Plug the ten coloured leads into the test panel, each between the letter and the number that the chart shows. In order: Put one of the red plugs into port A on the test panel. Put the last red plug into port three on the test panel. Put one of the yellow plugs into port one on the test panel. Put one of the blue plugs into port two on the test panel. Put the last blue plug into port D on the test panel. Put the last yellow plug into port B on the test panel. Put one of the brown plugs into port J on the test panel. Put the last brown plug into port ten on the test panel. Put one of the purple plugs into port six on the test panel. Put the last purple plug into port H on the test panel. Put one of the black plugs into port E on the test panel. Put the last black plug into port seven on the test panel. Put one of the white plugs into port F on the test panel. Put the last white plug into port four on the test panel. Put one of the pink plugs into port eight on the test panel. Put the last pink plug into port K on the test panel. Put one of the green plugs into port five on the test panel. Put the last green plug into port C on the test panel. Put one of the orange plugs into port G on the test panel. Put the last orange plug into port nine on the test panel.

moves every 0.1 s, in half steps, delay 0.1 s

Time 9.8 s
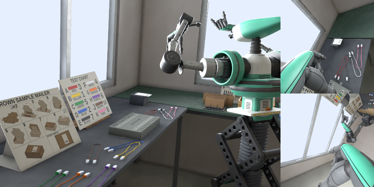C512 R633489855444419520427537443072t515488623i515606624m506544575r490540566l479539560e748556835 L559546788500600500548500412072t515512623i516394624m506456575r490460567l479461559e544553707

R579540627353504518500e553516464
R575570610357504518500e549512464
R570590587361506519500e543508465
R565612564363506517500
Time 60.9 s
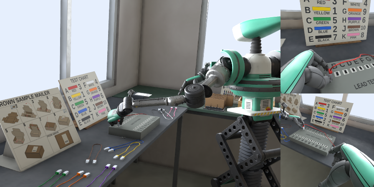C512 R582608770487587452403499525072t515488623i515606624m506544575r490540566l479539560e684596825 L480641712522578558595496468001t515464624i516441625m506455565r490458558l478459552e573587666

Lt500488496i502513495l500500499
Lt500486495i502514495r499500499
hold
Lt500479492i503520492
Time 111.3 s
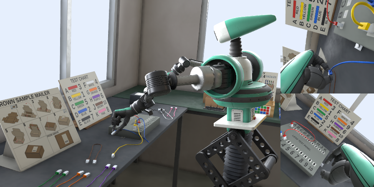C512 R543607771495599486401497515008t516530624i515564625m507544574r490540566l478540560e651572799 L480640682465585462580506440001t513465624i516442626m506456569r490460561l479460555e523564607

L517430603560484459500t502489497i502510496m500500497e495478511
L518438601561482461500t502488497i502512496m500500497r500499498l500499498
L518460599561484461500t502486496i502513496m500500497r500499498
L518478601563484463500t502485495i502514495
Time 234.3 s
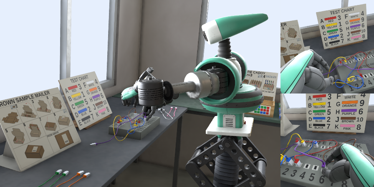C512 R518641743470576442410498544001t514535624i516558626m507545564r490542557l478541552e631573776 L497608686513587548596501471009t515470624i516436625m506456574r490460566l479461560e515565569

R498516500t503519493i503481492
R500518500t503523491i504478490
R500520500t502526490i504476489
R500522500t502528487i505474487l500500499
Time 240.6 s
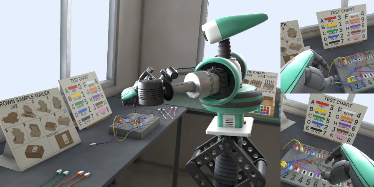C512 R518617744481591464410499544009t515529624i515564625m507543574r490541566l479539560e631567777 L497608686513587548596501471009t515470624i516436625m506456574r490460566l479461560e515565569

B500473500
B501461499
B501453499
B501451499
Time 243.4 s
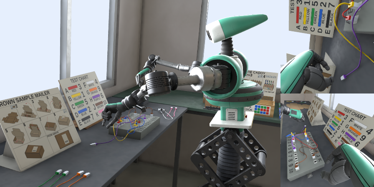C512 R515607805521586454410498456009t515529624i515564625m507543574r490541566l479539560e597574797 L465635677449576459568506427009t515470624i516436625m506456574r490460566l479461560e523563602

L461552461476514529500
L476546479488508517500
L491540491
L500524500
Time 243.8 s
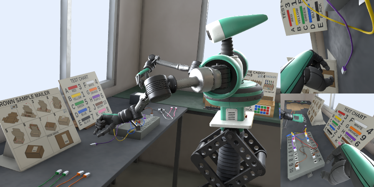C512 R515608805521586454410499456009t515529624i515564625m507543574r490541566l479539560e596573797 L458645670434559453561506421009t515470624i516436625m506456574r490460566l479461560e524568603

hold
hold
hold
L494514501
L488528502502500498500
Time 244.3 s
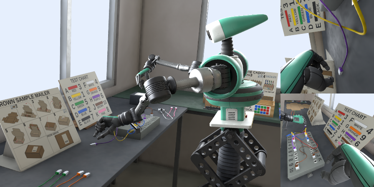C512 R515608805521586454410499456009t515529624i515564625m507543574r490541566l479539560e596573797 L458647670434559454561506421009t515470624i516436625m506456574r490460566l479461560e523570604

L487534504
L492532503
L498530502e496510516
L500526500
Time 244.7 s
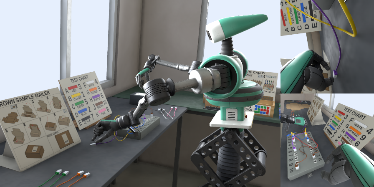C512 R515608805521586454410499456009t515529624i515564625m507543574r490541566l479539560e596573797 L456653671434560454561506421009t515470624i516436625m506456574r490460566l479461560e523573607

L500514500
L502506498500500498500
L500504498t503500500
Lt504500500
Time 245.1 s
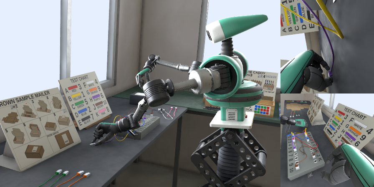C512 R515607805521586454410499456009t515529624i515564625m507543574r490541566l479539560e596573797 L456656671434560454561506421009t512470624i515435625m506456574r490460566l479461560e523574609

Lt504498500i500503500
L500502498t503496500i500504500
Li500505500
Lt503495500i501506500
Lt503496500i501506500
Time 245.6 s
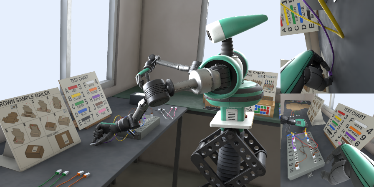C512 R515608805521586454410499456009t515529624i515564625m507543574r490541566l479539560e596573797 L456656671435560454561506421007t513469624i515438626m506456574r490460566l479461560e523574609

Lt502496500i501506500
L500500498t502496500i501508499
L502484496t502495499i501507498l500500499
L504462499t503490497i502512496m500500497r500500497l500500498
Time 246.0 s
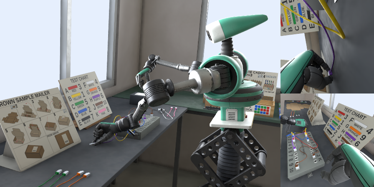C512 R515608805521586454410499456009t515529624i515564625m507543574r490541566l479539560e596573797 L456656671434560454561506421003t513467625i516442627m506456574r490460566l479461560e523574609

L509434509504498497500t502489496l501500497
L521418523509496489500t501493498i501506498m500500497r500500497e500458482
L545412546517492480500i501507497m500500497r500500497l501499497e497454492
L564412566524486471500t500491497i501509496m500500497r500500497e494458503
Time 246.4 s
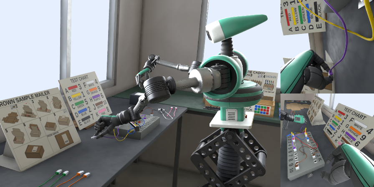C512 R515608805521586454410499456009t515529624i515564625m507543574r490541566l479539560e596573797 L457647672436562455562507421002t514466624i516443626m506456572r490460563l479461557e523569605

L575416578530484465500t501490497i502510496m500500497r500500497l500500498e493466511
L575414580533484464500t501488496i502511496m500500497r500500497l500500498e492468515
L575414578532484466500t502487496i502512496m500500497l500500498e492470519
L577416578532484466500t502486495i502514495m500500497r500499497l500499498e491476525
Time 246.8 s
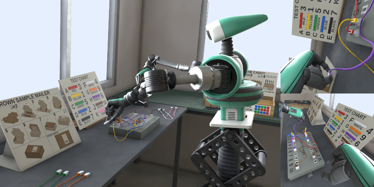C512 R515608805521586454410499456009t515529624i515564625m507543574r490541566l479539560e596573797 L472628687457583465571507430002t514466624i516443625m506456568r490460560l479461554e522561606

L576424584534484466500m500500497l500499498e490482531
L575438592538484466500m500500497e489490537
L570466601540482467500m500499498r499499499l500499499e488506549
L565490609542482467500e489522557
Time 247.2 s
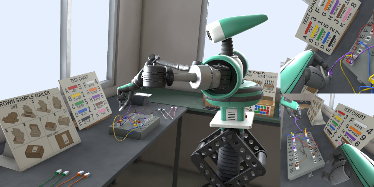C512 R515608805521586454410499456009t515529624i515564625m507543574r490541566l479539560e596573797 L488613705481597484580506440001t514465624i516443626m506456564r490459557l479460552e520557612

L563508613542482469500t502488496i502513495m500499499r500498499l500499499e492534562
L558516614544482471500t502487496i502514495e496542562
L550524617546482473500e501550561
L538532618548482474500e507560559
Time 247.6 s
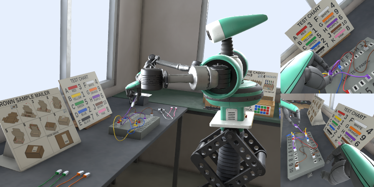C512 R515607805521586454410499456009t515529624i515564625m507543574r490541566l479539560e596573797 L501613729503599513588504452002t514466624i516443626m506455563r490458556l478458551e518563624

L508544616547482476500r499499500e513568558
L480558610547482480500e519570557
L466566595542484483500
L469562575534488488500
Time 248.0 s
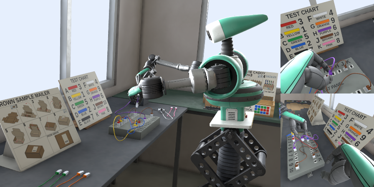C512 R515608805521586454410499456009t515529624i515564625m507543574r490541566l479539560e596573797 L505622754516588544594501465002t514466624i516443626m506455563r490457556l478458551e520576637

L480556544521492495500
L492546517
L498528500
Lt502488497i502512496
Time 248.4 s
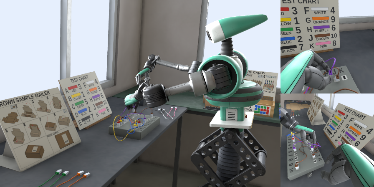C512 R515608805521586454410499456009t515529624i515564625m507543574r490541566l479539560e596573797 L501633765518579558595500470002t514466624i516443626m506455563r490457556l478458551e524585644

Lt501493498i501508497
Lt501494499i501506498m500500501l500500501
Lm500501502r500501501
L500508498499498496500
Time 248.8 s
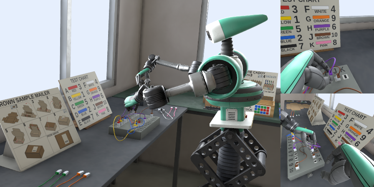C512 R515608805521586454410499456009t515529624i515564625m507543574r490541566l479539560e596573797 L501634765518579559596501471003t514466624i516443626m506455563r490457556l478458551e525586644

L500516496497496494500t501493498r500501501l501501501
L500520496497498494500
L498516498
L498510500
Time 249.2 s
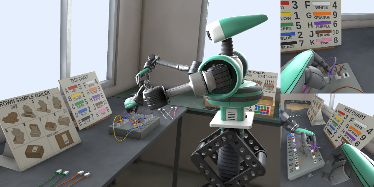C512 R515608805521586454410499456009t515529624i515564625m507543574r490541566l479539560e596573797 L501637764519579558596497472002t514466624i516443626m506456564r490458557l478459552e525587645

hold
hold
hold
L500498498499500496500
L500498498497502494500
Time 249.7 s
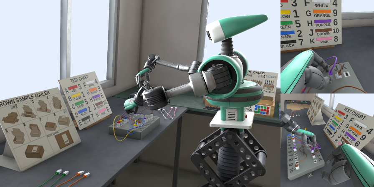C512 R515608805521586454410499456009t515529624i515564625m507543574r490541566l479539560e596573797 L501638764520579558596496472002t514466624i516443626m506456564r490458557l478459552e525588645

L500498500
L500498500500500498500
hold
L500500500
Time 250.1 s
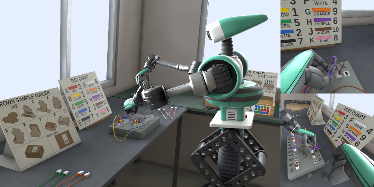C512 R515608805521586454410499456009t515529624i515564625m507543574r490541566l479539560e596573797 L501638764523579556596493471002t514466624i516443626m506456564r490458557l478459552e525587645

hold
L500502500
L502506500
L502510500e500496502
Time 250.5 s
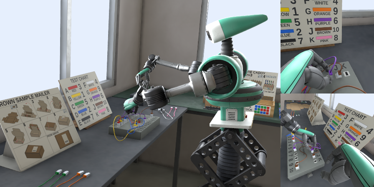C512 R515608805521586454410499456009t515529624i515564625m507543574r490541566l479539560e596573797 L501639764523579557596493472002t514466624i516443626m506456564r490458557l478459552e525587645

L500510500e500498502
L500510500e502500502
L500514500
Lt500492498i501508498
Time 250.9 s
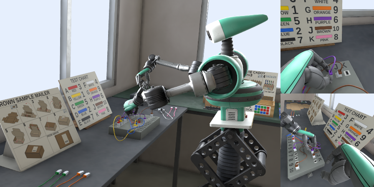C512 R515607805521586454410499456009t515529624i515564625m507543574r490541566l479539560e596573797 L501640764523579557596493471002t514466624i516443626m506456564r490458557l478459552e525587646

Lt500491497i501509497l500499500
Lt501489496i502511496m500499499r500499499l500499499
Lt502488496i502513495
Lt502486496i502515495
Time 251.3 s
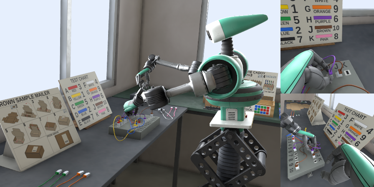C512 R515608805521586454410499456009t515529624i515564625m507543574r490541566l479539560e596573797 L501641764523579557596493471002t514466624i516443625m506455564r490457557l478459552e526587646

Lt503479493i504522491
Lt504471487i506529485
L502504500t504470487i506530484
L502508498r500500499
L502512498m500500499
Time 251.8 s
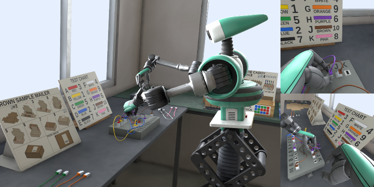C512 R515607805521586454410499456009t515529624i515564625m507543574r490541566l479539560e596573797 L501641764523579557596493471001t514465624i516444625m507455563r490457557l478458551e526587646

L502516498t505470486i506530484
L502520500
L502522500
L504526500
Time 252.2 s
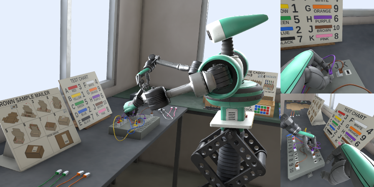C512 R515607805521586454410499456009t515529624i515564625m507543574r490541566l479539560e596573797 L500642764522579557596494471001t515465624i516444625m507455563r490457556l478458551e526588646

L504528500
L504524502
L502520500
hold
hold
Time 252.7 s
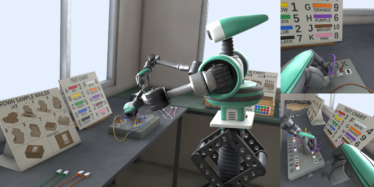C512 R515607804521586454410499456009t515529624i515564625m507543574r490541566l479539560e596573797 L501643764522579558596494471001t515466624i516444625m507455563r490457556l478458551e526589646

L502510502t503472488i505528486m500500501
L501500504t502483494i503515493m500500503r500500503l500500502
L501500504t500498499i500499498m500503507r500503505l501503505
Lt500504501i498492500m500502509r500503509l501502508
Lt500505501i498491501
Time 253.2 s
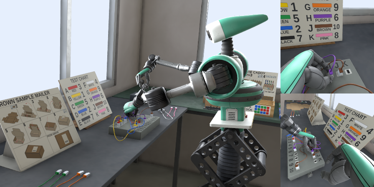C512 R515608805521586454410499456009t515529624i515564625m507543574r490541566l479539560e596573797 L501643764523579557596493472002t515466624i517444625m507456566r490458559l478459553e526589646

L500498500i498492501m500499504
L499482496t500502500i499497500m500500502
L495464489r500500501
L494440481i500501500e481470475
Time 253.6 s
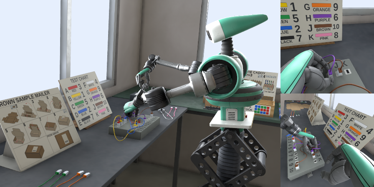C512 R515608805521586454410499456009t515529624i515564625m507543574r490541566l479539560e596573797 L501642765523579557596493472010t515471625i515435625m507456573r490460565l479461559e526588646

L493424477e477460471
L494414481
L497418490
L500434498
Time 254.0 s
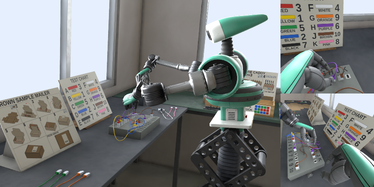C512 R515607805521586454410499456009t515529624i515564625m507543574r490541566l479539560e596573797 L499628761522579557596493472010t515471624i515436625m507457574r490460566l479460559e522582641

L500456500t500499500
L500478500
L500492500
hold
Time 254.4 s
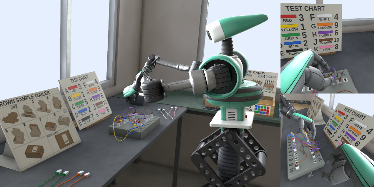C512 R515608805521586454410499456009t515529624i515564625m507543574r490541566l479539560e596573797 L499618760523579557596493472009t515470624i515436625m507457574r490460566l479460559e521578640

hold
hold
B501495494
B502485484
B503473472
